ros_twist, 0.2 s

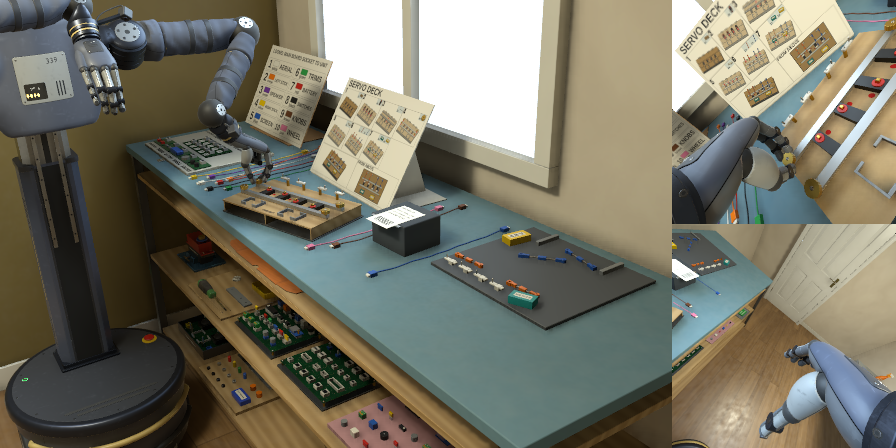R 434 73 1168, 0 0 -100, 100 0 0, 96, tips 15 -12 123, 21 106 124, 4 106 125, -13 107 122, -28 104 102. L 294 465 863, -1 0 -100, -7 -100 0, 12, tips 16 -33 124, 24 -61 125, 5 -57 125, -10 -43 56, -22 -42 51. Base. Camera 2052 -331 1544, -79 47 -40, 52 85 -5

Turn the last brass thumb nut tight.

right_twist: {linear: {x: 0.000, y: 0.000, z: 0.000}, angular: {x: 0.00, y: 0.00, z: 0.00}}
right_gripper: {position: 0.096}
right_thumb: {thumb_x: 0.000, thumb_y: 0.000, thumb_z: 0.000}
right_index: {index_x: 0.000, index_y: 0.000, index_z: 0.000}
right_middle: {middle_x: 0.000, middle_y: 0.000, middle_z: 0.000}
right_ring: {ring_x: 0.000, ring_y: 0.000, ring_z: 0.000}
right_little: {little_x: 0.000, little_y: 0.000, little_z: 0.000}
left_twist: {linear: {x: 0.000, y: 0.000, z: 0.000}, angular: {x: 0.00, y: -0.01, z: -0.39}}
left_gripper: {position: 0.000}
left_thumb: {thumb_x: -0.005, thumb_y: 0.001, thumb_z: -0.002}
left_index: {index_x: 0.000, index_y: 0.000, index_z: 0.000}
left_middle: {middle_x: 0.000, middle_y: 0.000, middle_z: 0.000}
left_ring: {ring_x: 0.000, ring_y: 0.000, ring_z: 0.000}
left_little: {little_x: 0.000, little_y: 0.000, little_z: 0.000}
cmd_vel: {linear: {x: 0.000, y: 0.000}, angular: {z: 0.00}}
